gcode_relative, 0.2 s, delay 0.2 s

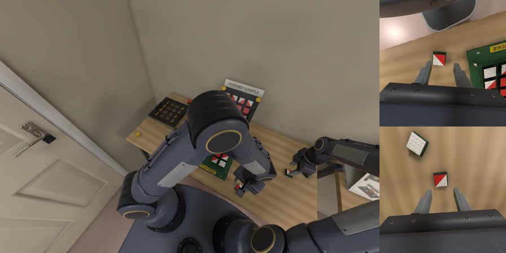R 445 -367 886, 0 1 -100, -99 12 0, 46. L 274 -139 887, 0 0 -100, 49 87 0, 46. Base. Camera 41 25 1546, 56 22 -80, 37 -93 0

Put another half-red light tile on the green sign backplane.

T1 G91 G1 X0.0 Y-1.0 Z-0.9
T2 G91 G1 X-0.2 Y-0.4 Z-1.0
